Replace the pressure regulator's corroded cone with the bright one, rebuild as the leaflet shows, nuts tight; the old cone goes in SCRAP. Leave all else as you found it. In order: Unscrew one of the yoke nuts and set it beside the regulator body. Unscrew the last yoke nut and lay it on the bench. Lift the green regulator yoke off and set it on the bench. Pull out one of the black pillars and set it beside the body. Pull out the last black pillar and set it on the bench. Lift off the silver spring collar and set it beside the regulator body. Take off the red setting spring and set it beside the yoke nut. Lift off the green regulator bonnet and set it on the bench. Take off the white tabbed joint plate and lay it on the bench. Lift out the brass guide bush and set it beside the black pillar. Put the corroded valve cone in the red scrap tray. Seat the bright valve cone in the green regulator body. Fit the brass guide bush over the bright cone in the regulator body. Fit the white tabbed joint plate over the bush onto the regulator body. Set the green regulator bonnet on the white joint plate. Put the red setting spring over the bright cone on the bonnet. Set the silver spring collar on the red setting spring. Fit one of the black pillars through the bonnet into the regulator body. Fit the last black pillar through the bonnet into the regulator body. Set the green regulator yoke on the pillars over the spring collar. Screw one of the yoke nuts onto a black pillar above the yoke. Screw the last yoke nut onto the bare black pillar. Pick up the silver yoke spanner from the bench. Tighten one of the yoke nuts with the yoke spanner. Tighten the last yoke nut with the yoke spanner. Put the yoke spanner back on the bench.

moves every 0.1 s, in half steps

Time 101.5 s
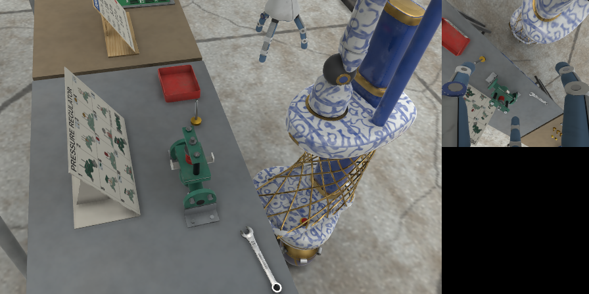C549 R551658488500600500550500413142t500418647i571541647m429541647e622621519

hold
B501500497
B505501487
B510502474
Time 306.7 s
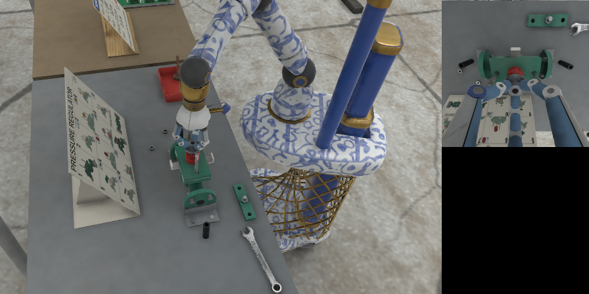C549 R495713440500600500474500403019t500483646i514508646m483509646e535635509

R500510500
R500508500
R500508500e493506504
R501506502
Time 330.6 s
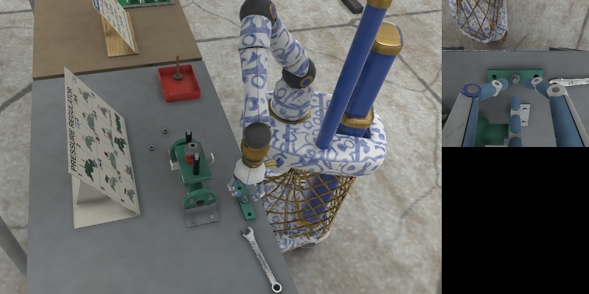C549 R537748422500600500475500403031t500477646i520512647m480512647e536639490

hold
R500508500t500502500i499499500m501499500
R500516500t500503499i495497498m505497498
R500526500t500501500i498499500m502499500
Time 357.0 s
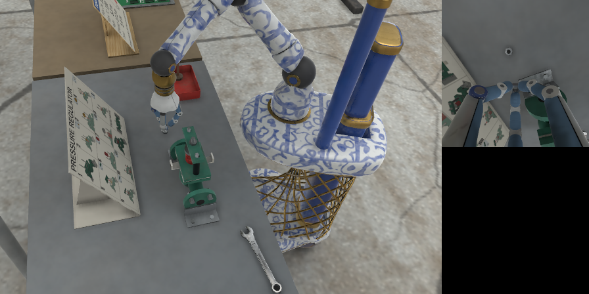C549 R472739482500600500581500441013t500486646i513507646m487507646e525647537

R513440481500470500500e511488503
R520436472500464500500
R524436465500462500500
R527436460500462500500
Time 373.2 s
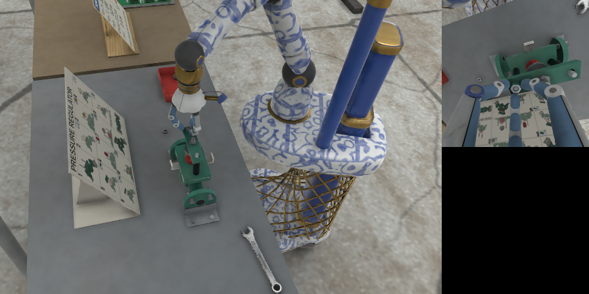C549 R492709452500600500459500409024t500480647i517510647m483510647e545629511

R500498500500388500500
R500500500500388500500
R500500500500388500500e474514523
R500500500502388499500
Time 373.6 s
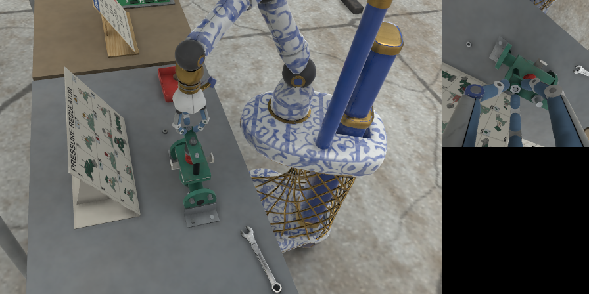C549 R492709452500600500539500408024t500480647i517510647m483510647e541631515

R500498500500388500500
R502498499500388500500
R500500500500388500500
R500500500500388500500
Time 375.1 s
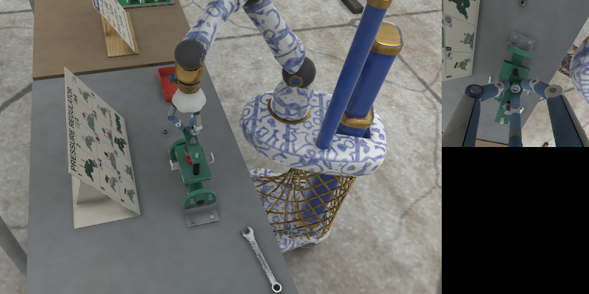C549 R492709452500600500600500506024t500480647i517510647m483510647e530639523

R500500500500504500500t500505500i495497500m505497500
R500502500500514500500
R500502500500552500500t500505500i495497500m505497500
R501502502500590500500t500505500i495497499m506497499
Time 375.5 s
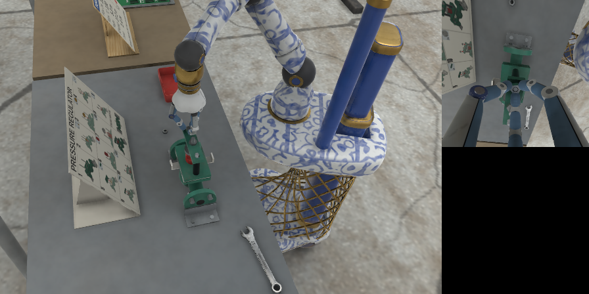C549 R492710452500600500598500480015t500485647i514507647m486508648e532638522

R500500500500608500500t500501500i498499499m502499499
R501500502500612500500t500504498i494498497m506496496
R500500500500612500500t500505497i492497496m508494495e527482479
R500500500500612500500
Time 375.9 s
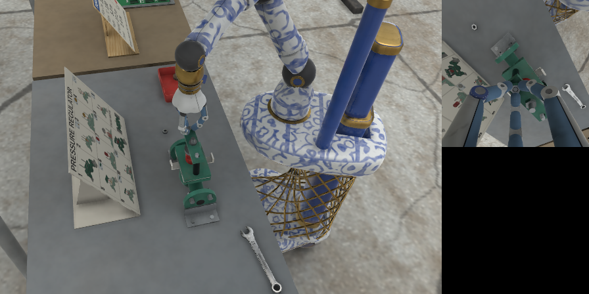C549 R492710452500600500552500414013t500486647i513507647m487508647e539633517

R500500500500612500500
R501500502500612500500
R501500502500612500500
R501500502500612500500
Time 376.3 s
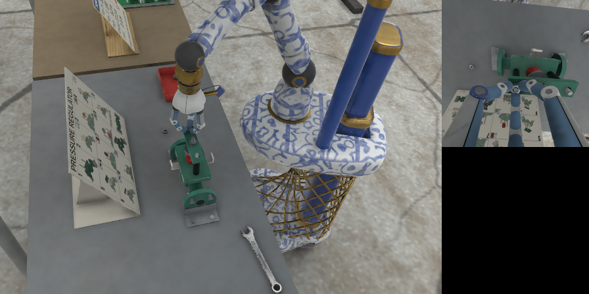C549 R492710452500600500472500404013t500486646i513507647m487508647e544630512

R498500501500612500500
R499500503500612500500
R499500503500612500500
R501500502500612500500e510496492
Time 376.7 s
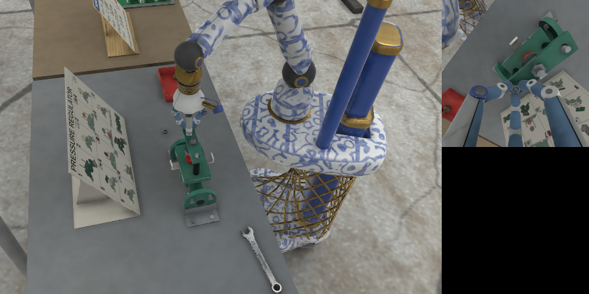C549 R492710452501600500411501455013t500486646i513507647m488507647e547629508

R501498502500612500500
R499500503500612500500
R499500503501612502500
R501500502501612502500m506496497
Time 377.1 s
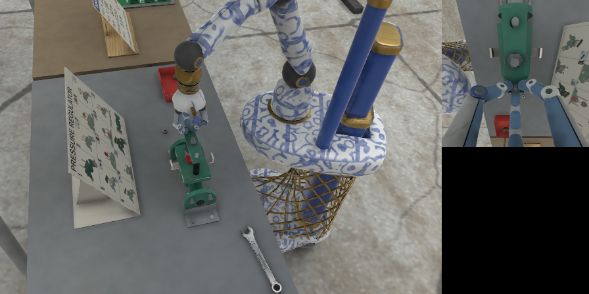C549 R492710452500600500407500535013t500485646i513507647m488507647e549628506

R501500502500612500500
R501500502500612500500
R499500503500612500500
R499500503500612500500
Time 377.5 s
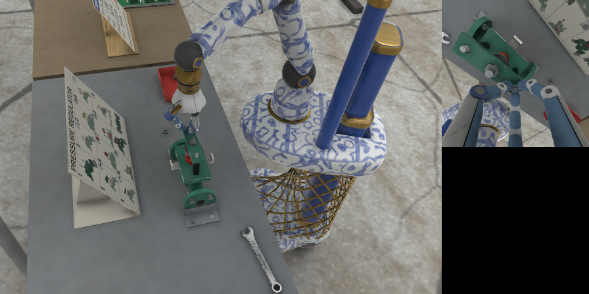C549 R492710452500600500463500593013t500485647i513506647m488507647e552627504

R499500503500612500500
R500500500500612500500
R500500500500612500500
R501498502500606500500
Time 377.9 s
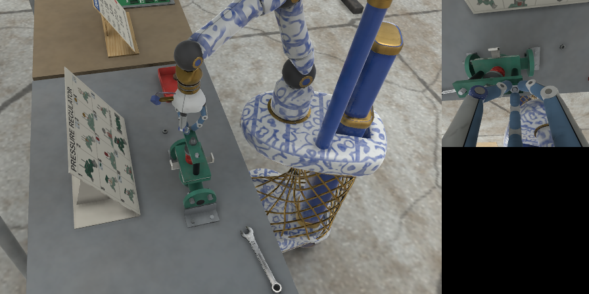C549 R492710452500600499543500590013t500485647i512506647m487507647e553627502

R499498503502566499500
R498500501503524501500
hold
R501500502500500500500i495497498
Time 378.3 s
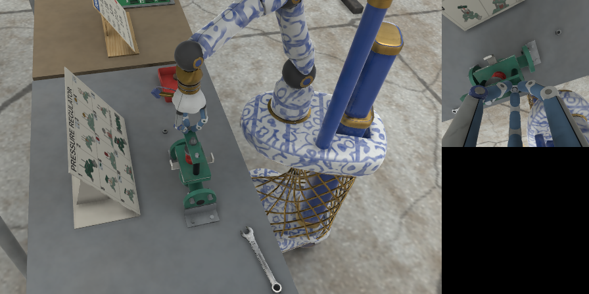C549 R492710452500600500560500580013t500485647i511507646m487507647e554627501

hold
hold
R500498500500496500500t500504498i496498498m505497498
R500498500500484500500t500501499i499499499m502499499
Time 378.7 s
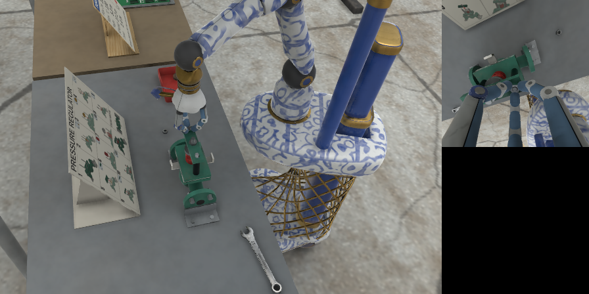C549 R492709452500600500558500581013t500485646i512507647m487507647e554627501

R500498500500446500500t500499500i501500500m499500500
R500498500500406500500t500498500i501501500m499501500
R499500503500386500500t500498500i502501500m498502500e490502514
R501500502500382500500t500497500i502501500m498502500
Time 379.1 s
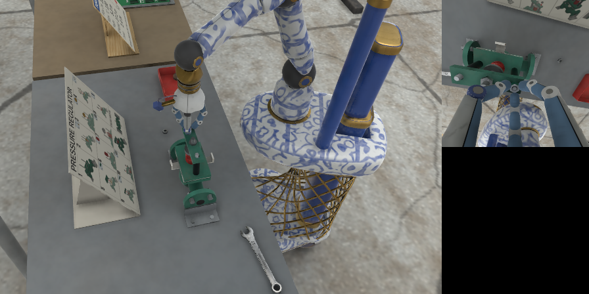C549 R492709452500600500494500600017t500482647i513508647m485508647e553627503

R500500500500382500500t500496500i504502500m497502500
R500500500500382500500
R500500500500384500500t500499500m498502500
R500500500500384500500
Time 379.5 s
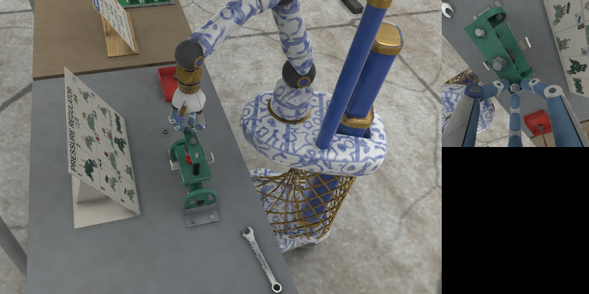C549 R492709452500600500420500561024t500479647i517510647m482510647e551628505

R500500500500382500500
R500500500500382500500m500500499
R500500500499382498500e484504516
R500498500502382499500
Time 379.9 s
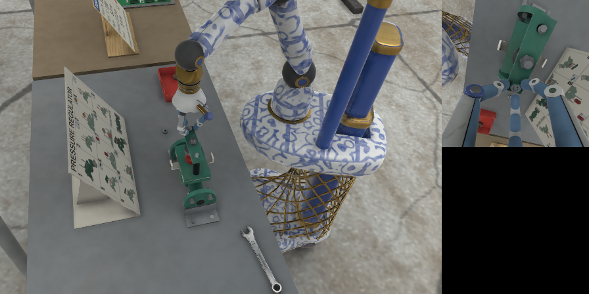C549 R492709452500600500402500478024t500480647i517510647m483510646e549628507

R500498500500384500500
R500500500500384500500
R500500500500382500500e481508519
R500500500500382500500
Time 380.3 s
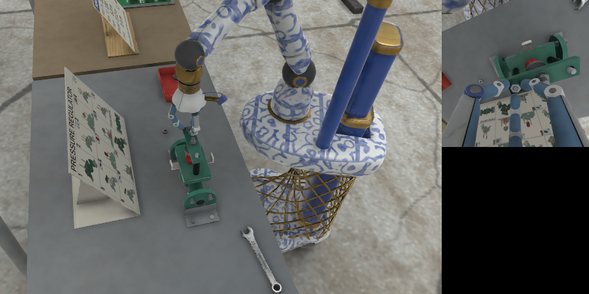C549 R492709452500600500454500411024t500480647i517510647m482510646e546629511

R500500500500382500500
R500500500502382499500
R500500500502384499500
R500498500500392500500
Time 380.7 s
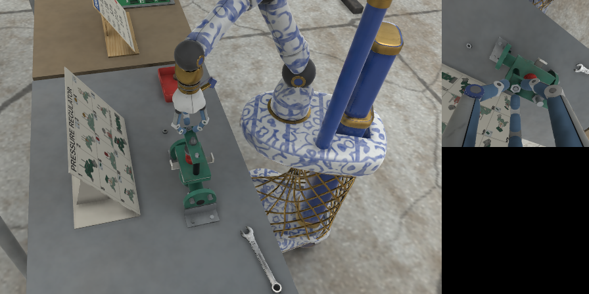C549 R492709452500600500536500407024t500480647i517510647m482510646e542631514

R501498502500430500500
R500500500500474500500
hold
hold
hold
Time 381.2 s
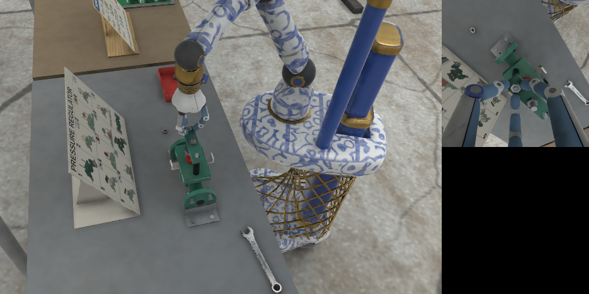C549 R491709452500600500555500416024t500480647i517510647m482510646e540632516

R501500502500504500500t500505500i495497500m504498500
R501502502500516500500
R500502500500554500500t500505500e508496493
R502502499500596500500t500505500i495497500m504498500
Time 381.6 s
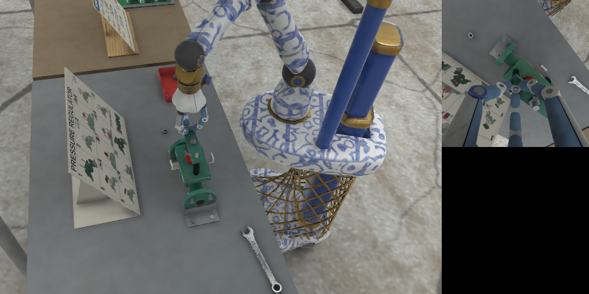C549 R492710452500600500539500408016t500484647i513507647m486508646e541632515

R500500500500616500500t500505500i499500499m504498500
R500500500500620500500t500503499i495498498m503498499
R500502500500622500500t500509495i487493492m511493493
R500500500500622500500t500515491i479489486m518489487
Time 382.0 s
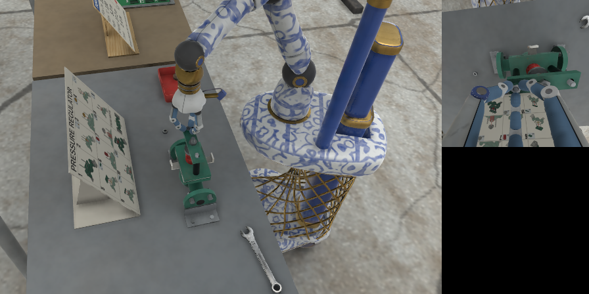C549 R492710452500600500455500411013t500487647i513507647m487508646e546629511

R498500501500620500500t500516490i477488484m520487486
R499502503500620500500t500513492i481490488m514491491
R499504503500620500500t500509495m515492490e510496492
R499504503500620500500i482490489m516491490
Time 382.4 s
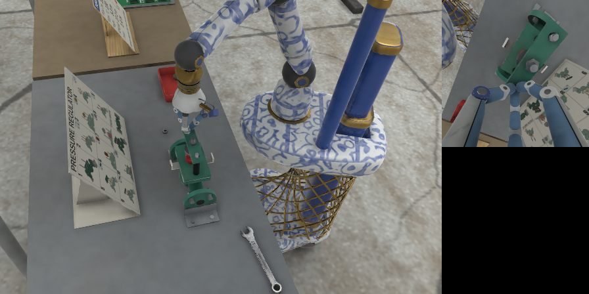C549 R492709451500600500402500479004t500492644i509505645m490505644e549628507

R499504504500620500500t500510494i482490488m517491489
R501504504500622500500
R501504504500622500500
R501504502502620499500
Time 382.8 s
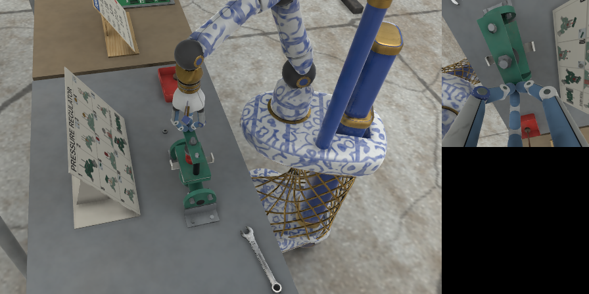C549 R492709451500600499422500563004t500491644i509504645m490504644e551627505

R501504502502620499500
R501504502500612500500
R501504502500572500500
hold
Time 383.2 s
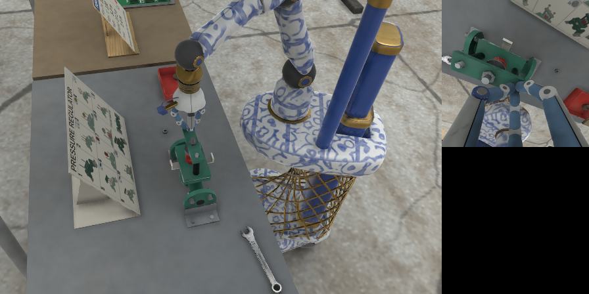C549 R492709452500600500485500599004t500491644i509504645m490505644e553627503

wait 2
R501502502t500509495i483492490m514493491
R501500502t500501498i493497495m506498496
R501492502t500492502i504504500m496503501
R500484500t500489503i508507502m492506503
